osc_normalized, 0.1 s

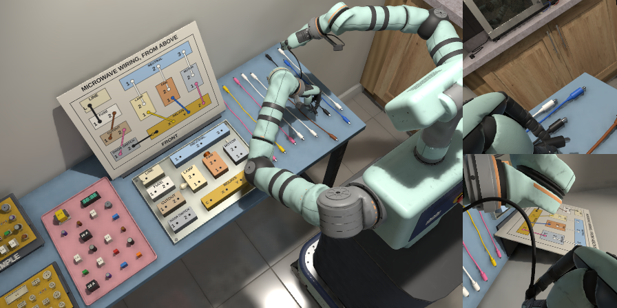R 604 -39 220, 60 0 -80, 13 99 10, 2, tips 12 29 105, 13 49 106, 5 38 54. L 445 -38 56, -27 -1 -96, 0 100 -1, 1, tips 13 -29 104, 13 -48 105, 6 -37 53. Base. Camera -112 611 1289, 42 -23 -88, -58 -81 -6

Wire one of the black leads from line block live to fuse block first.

[-0.007, 0.015, -0.021, 0.048, 0.092, -0.042, 1.00, 0.000, 0.000, 0.000, 0.000, 0.000, 0.000, 0.000, 0.000, 0.000, 0.016, 0.019, 0.026, -0.001, -0.070, 0.001, 0.99, 0.000, 0.000, 0.000, 0.000, 0.000, 0.000, 0.000, 0.000, 0.000, 0.000, 0.000, 0.000]
